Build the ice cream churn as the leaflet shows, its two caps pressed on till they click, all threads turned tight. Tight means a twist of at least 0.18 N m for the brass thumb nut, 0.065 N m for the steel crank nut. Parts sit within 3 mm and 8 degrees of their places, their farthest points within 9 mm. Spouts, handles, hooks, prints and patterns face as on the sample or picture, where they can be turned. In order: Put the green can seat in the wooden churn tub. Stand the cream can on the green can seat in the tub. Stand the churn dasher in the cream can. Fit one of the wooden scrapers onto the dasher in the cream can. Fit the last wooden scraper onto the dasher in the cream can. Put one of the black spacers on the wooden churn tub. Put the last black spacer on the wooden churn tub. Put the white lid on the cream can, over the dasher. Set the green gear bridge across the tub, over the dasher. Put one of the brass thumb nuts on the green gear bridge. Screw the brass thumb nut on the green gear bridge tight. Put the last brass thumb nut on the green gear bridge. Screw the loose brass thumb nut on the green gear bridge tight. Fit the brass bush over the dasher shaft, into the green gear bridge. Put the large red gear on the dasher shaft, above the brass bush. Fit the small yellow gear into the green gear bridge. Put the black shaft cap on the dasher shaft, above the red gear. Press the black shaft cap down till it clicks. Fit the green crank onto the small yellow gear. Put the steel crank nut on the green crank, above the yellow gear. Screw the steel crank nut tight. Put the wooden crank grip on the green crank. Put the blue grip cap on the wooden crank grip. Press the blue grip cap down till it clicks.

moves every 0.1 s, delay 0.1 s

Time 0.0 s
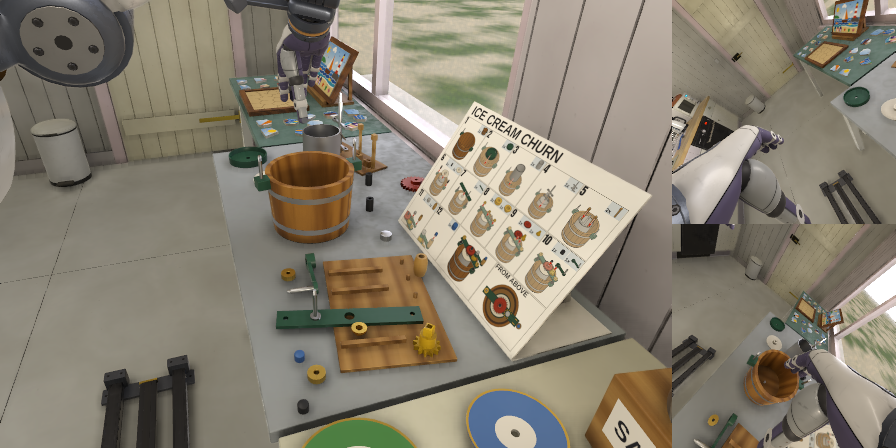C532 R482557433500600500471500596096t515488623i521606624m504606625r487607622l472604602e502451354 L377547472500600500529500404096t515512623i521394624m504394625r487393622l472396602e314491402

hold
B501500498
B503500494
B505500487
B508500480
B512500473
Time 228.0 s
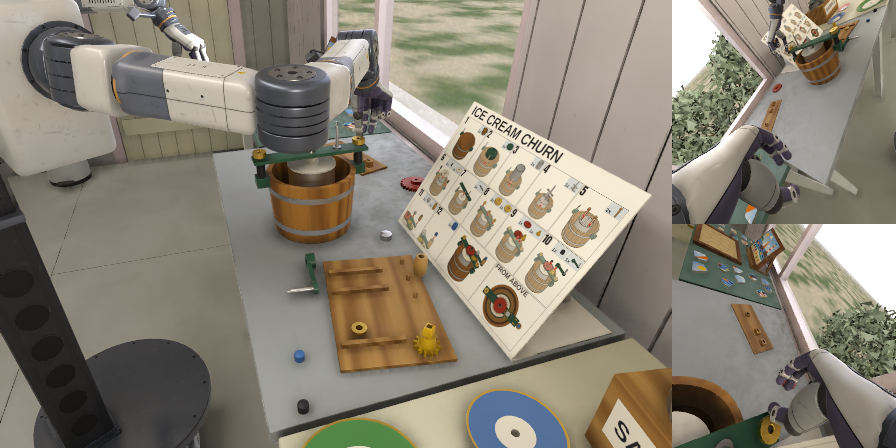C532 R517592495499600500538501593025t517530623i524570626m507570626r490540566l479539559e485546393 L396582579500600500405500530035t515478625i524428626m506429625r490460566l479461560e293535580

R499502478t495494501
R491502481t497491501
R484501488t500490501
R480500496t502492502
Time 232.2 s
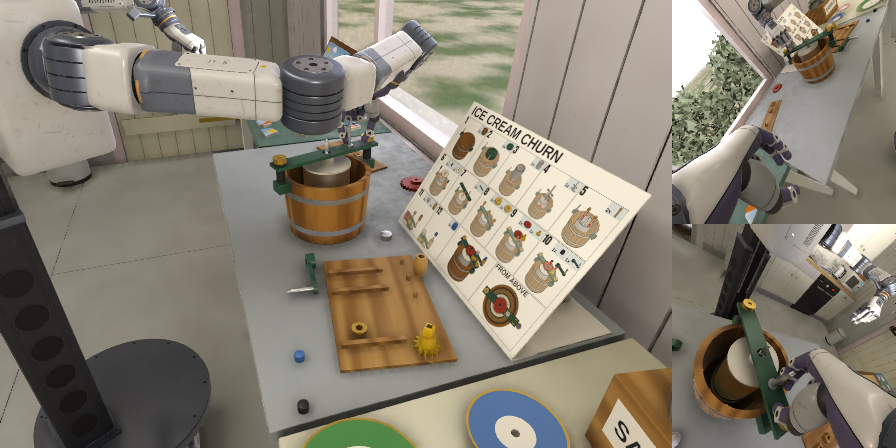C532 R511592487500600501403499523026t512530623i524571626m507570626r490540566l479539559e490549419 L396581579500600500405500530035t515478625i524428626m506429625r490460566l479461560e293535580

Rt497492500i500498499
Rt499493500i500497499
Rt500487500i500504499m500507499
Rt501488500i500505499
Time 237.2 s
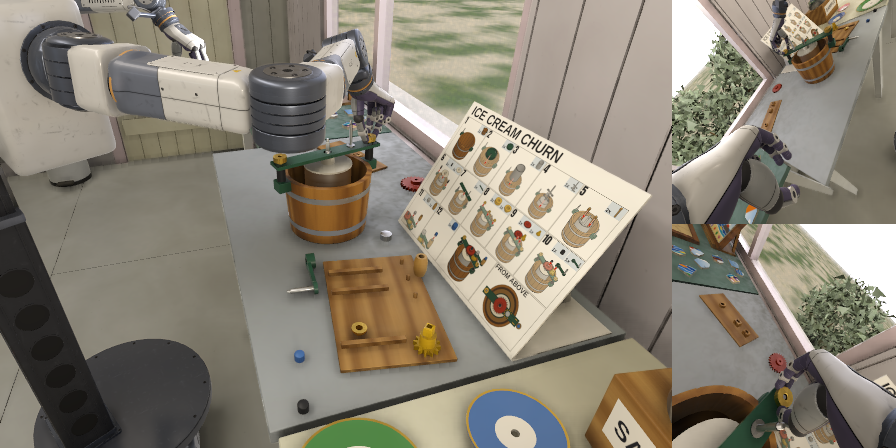C532 R516592492500600500561500579027t506527623i523564624m508573625r491541556l478542551e484544391 L396581579500600500405500530035t515478625i524428626m506429625r490460566l479461560e293535580

Rt507491501i500515501m498503500r500499506l501498505
Rt505497501i500505501m498498500l500500504
R499496500500499500500t503500501r500500503l500499502
R499489500500497500500i500497500m500498500r500500502l500500502
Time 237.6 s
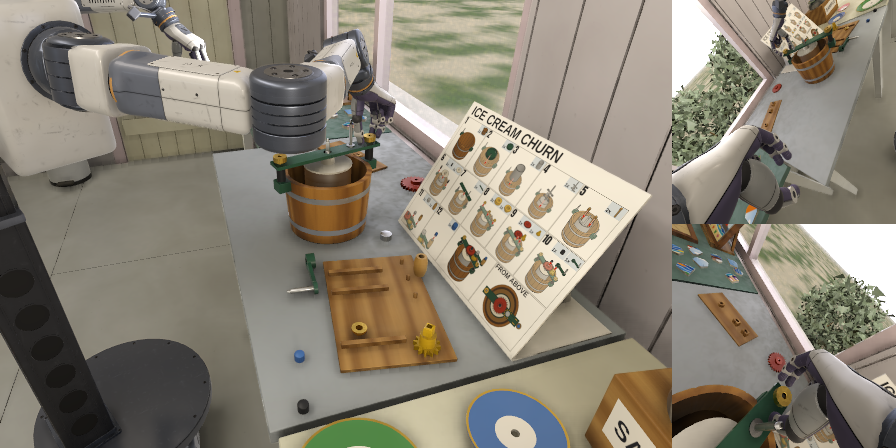C532 R516592492500600500561500579042t514519624i523576625m506575625r491540562l478540556e484544391 L396581579500600500405500530035t515478625i524428626m506429625r490460566l479461560e293535580

R500485500500492500500r500500502
R500487500500484500500l500500502
R500492500500474500500r500500502l500500502
R501495500500467500500
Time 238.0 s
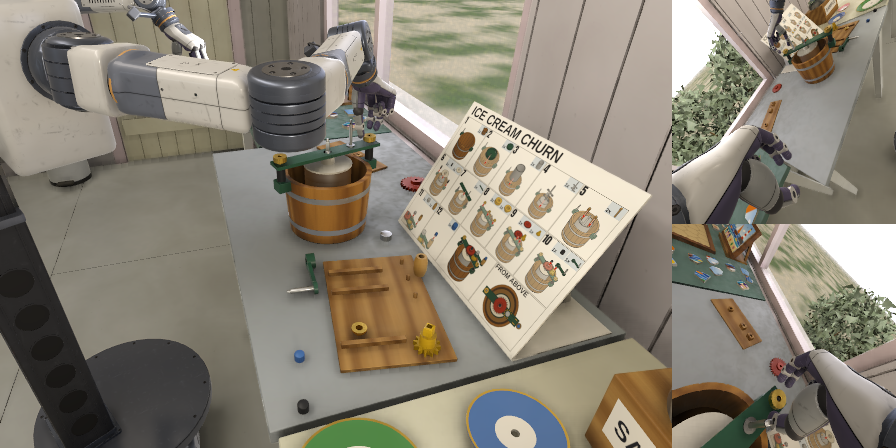C532 R516587492500600500545500589041t514519625i523574625m507575625r491540564l478539558e484544391 L396581579500600500405500530035t515478625i524428626m506429625r490460566l479461560e293535580

R501495500500463500500r499500502
R501495500500461500500
R500494500500461500500
R500495500500461500500e507501521
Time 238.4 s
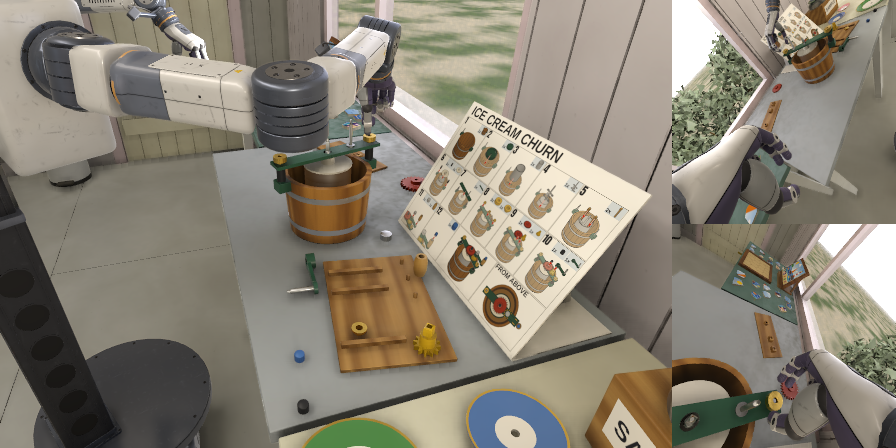C532 R517586492500600500497500600041t514519625i523574625m507575625r490540566l478540559e485545394 L396581579500600500405500530035t515478625i524428626m506429625r490460566l479461560e293535580

R501494500500461500500l501499500e508498526
R502494500500461500500e508500531
R502495500500461500500e508500535
R502496500500461500500
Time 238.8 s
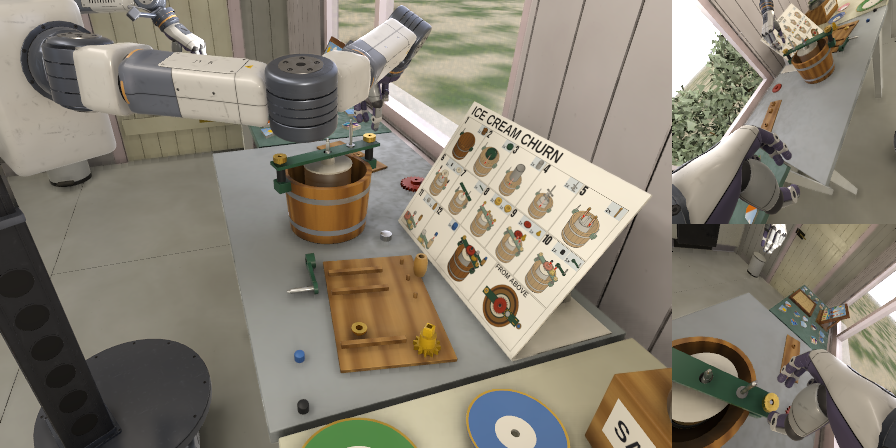C532 R517583491500600500455500589041t514519625i523574625m507575625r490540566l479539559e488545402 L396581579500600500405500530035t515478625i524428626m506429625r490460566l479461560e293535580

R502497499500461500500
R501500500500461500500
R501504500500462500500
R501506500499464499500
